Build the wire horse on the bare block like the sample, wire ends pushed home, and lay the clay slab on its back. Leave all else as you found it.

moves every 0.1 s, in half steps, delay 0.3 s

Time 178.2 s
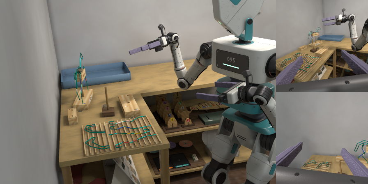C523 R489616684417510445450532581128e564682727 L568641586435515574574492567128e654692548

hold
B500500502
B500500508
B500500517
B500500525
R501500498 B500500533
B500500540
R499500497 L501500498 B500500547
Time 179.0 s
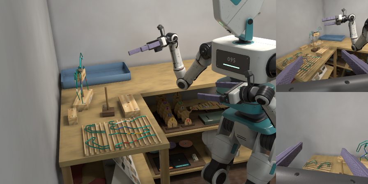C523 R488616680418509443448532579128e562682725 L569641585433515572572492569128e657692549

B500500554
B500500560
B500500566
L502500501 B500500570
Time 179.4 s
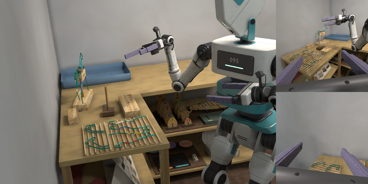C523 R485616662426510434439532573128e553682716 L577641577425515564564492577128e668692552

R501500498 B500500574
B500500577
B500500579
B500500581
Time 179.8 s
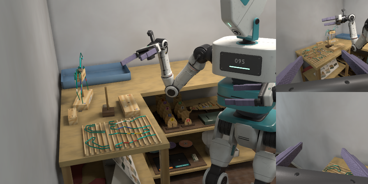C523 R484616632440510420426532559128e540682698 L591641566413515548547492588128e685692560

B500500582
B500500582
B500500580
B500500578
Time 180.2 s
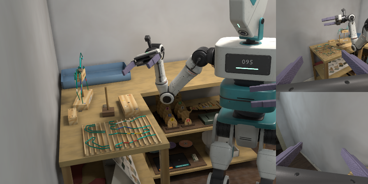C523 R491616595461510408414532540128e529682673 L611641558405515525525492597128e703692574

B500500576
B500500572
B500500568
B500500563
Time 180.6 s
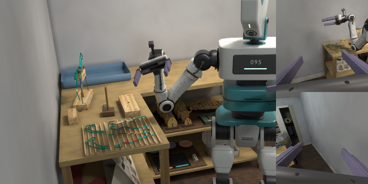C523 R507616561485510402407532517128e525682646 L632641554401515501500492600128e718692593

R499500502 B500500557
B500500551
L498500499 B500500544
B500500537
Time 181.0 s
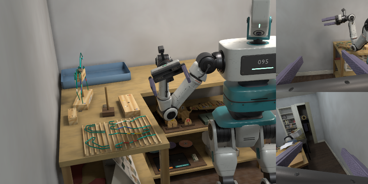C523 R527616535506510401405532497128e527682622 L651641555403515480479492597128e727692611

B500500530
R497500501 B500500522
B500500513
R497500501 L498500499
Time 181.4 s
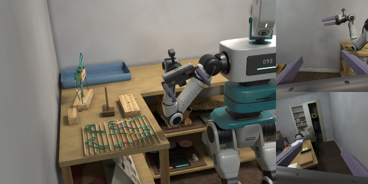C523 R543616521520510402407532484128e530682607 L663641558407515467466492594128e730692624

B503500496
B507500487
B513500478
R500500500 B518499470
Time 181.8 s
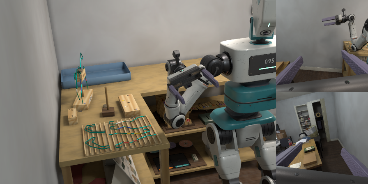C523 R548616517524509403408532480128e532682602 L666641559408515463462492592128e731692628

R498500499 B523499462
B528499454
L498500499 B532499447
R500500500 B535498440
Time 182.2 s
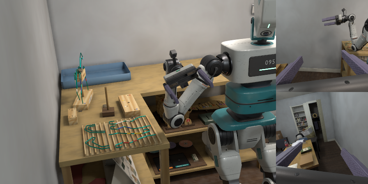C523 R541616518518509402406532486128e531682604 L662641552406515469467492594128e731692617

B539498434
R497502501 B542497429
B544497426
B545497423
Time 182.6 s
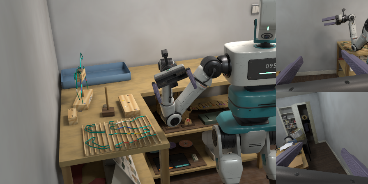C523 R525616522502509400405532501128e528682608 L649641536402515484483492598128e727692589

B547496421
B548496419
B548496419
B547497420
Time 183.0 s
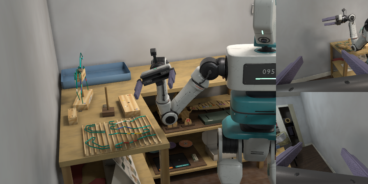C523 R503616531480509402408532522128e526682614 L627641517401515507505492600128e715692551

B545497423
B544497426
B542497429
B539497433
